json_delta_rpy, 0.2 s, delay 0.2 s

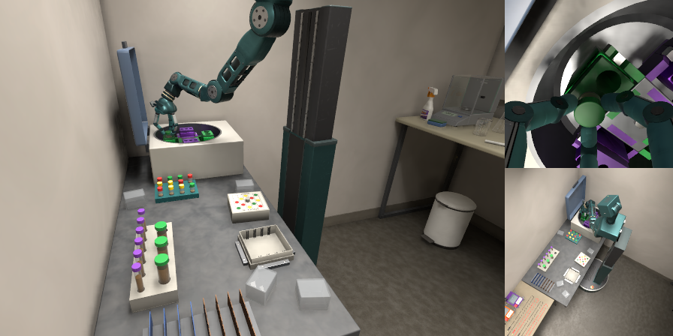R 384 -431 201, 1 0 -100, -100 -8 -1, 30, tips 0 -22 152, 20 12 152, -20 12 152. Base. Camera 526 893 610, -37 -83 -42, -92 40 3

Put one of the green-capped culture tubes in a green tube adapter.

{"arm": {"grip": 0.27, "thumb": {"thumb_x": 0.0, "thumb_y": -4.1, "thumb_z": 0.1}, "index": {"index_x": 3.6, "index_y": 1.3, "index_z": 0.1}, "middle": {"middle_x": -3.1, "middle_y": 1.7, "middle_z": 0.1}}}
